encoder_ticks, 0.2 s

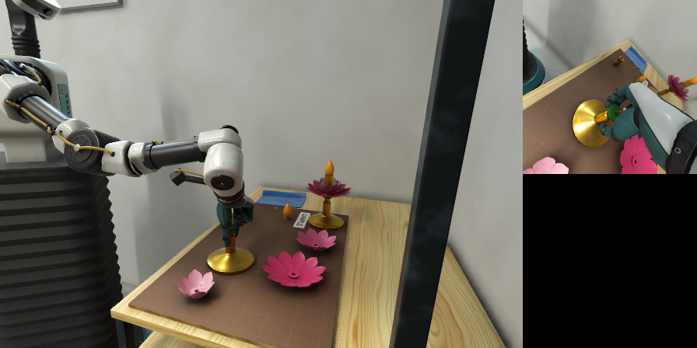R joints 51 36 46 60 -100 -85, 523 -464 80, 0 0 -100, 39 92 0, 33, tips 15 23 124, 24 71 125, 6 71 125, -10 40 66, -22 39 59. Torso joints 387. Base. Camera 414 -1097 407, 27 93 -26, 96 -28 1
2632,2462,2573,2733,907,1084,33,15,23,124,24,71,125,6,71,125,-10,40,66,-22,39,59,387,0,0,2048

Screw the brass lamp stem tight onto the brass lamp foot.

2634,2461,2568,2730,909,1082,21,15,33,124,24,60,125,6,60,125,-10,40,66,-21,39,59,387,0,0,2048
